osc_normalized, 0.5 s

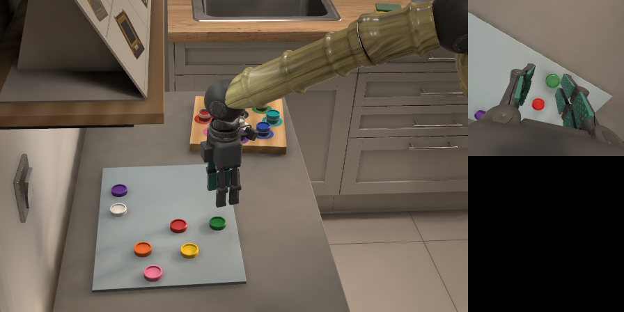R 704 -386 946, 0 -1 -100, -1 100 -1, 50. Camera 1083 715 1833, -28 -78 -56, -95 32 3

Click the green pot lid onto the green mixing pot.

[0.089, 0.122, -0.167, 0.004, 0.000, -0.022, 0.10]
